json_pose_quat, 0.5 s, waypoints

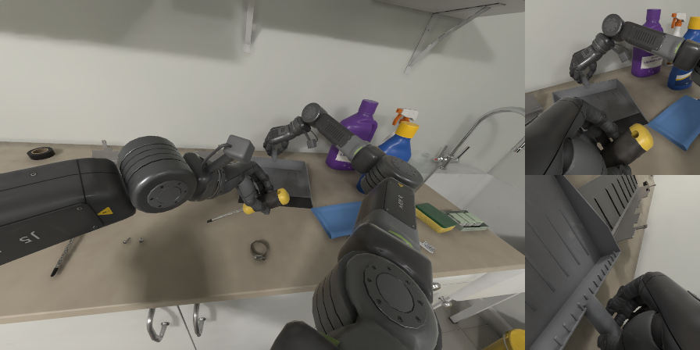R 454 -659 950, 28 -31 -91, 74 68 0, 16, tips 15 30 125, 22 61 125, 3 60 125, -13 59 122, -28 58 109. L 260 -324 1037, -48 -41 -78, -49 86 -15, 25, tips 17 -22 124, 23 -63 126, 5 -61 125, -13 -57 122, -27 -56 108. Camera 118 -77 1300, 44 -69 -57, -79 -60 11
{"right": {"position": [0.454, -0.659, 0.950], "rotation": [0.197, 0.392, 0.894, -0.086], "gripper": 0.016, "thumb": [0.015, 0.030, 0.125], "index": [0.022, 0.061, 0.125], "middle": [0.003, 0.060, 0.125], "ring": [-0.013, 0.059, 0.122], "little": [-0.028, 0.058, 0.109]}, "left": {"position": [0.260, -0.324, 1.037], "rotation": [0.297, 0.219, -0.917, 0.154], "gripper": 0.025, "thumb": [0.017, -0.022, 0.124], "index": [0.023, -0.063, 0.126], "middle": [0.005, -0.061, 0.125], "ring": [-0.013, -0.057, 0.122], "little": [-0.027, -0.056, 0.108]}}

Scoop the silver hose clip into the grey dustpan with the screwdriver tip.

{"right": {"position": [0.454, -0.659, 0.951], "rotation": [0.197, 0.395, 0.893, -0.085], "gripper": 0.000, "thumb": [0.018, 0.073, 0.103], "index": [0.020, 0.041, 0.117], "middle": [0.004, 0.046, 0.118], "ring": [-0.012, 0.050, 0.119]}, "left": {"position": [0.208, -0.290, 1.090], "rotation": [0.527, 0.133, -0.788, 0.288], "gripper": 0.010, "thumb": [0.020, -0.066, 0.105], "index": [0.020, -0.035, 0.114], "middle": [0.005, -0.048, 0.119], "ring": [-0.011, -0.050, 0.119]}}
